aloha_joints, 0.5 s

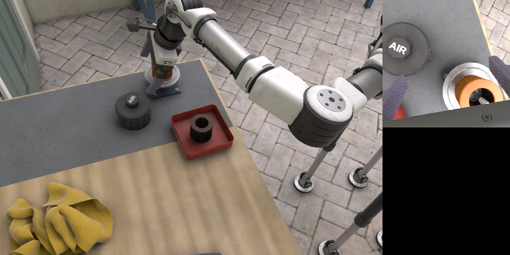R joints -40 99 83 99 97 77 -67, 830 -122 909, 40 -12 -91, 6 -99 16, 110. Torso joints 531. Camera 835 559 1575, -11 -59 -80, -99 15 3
[-0.692, 1.735, 1.453, 1.729, 1.685, 1.349, -1.165, 1.00, 0.531]

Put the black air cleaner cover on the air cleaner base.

[-0.585, 1.742, 1.476, 1.385, 1.509, 1.531, -1.181, 1.00, 0.531]
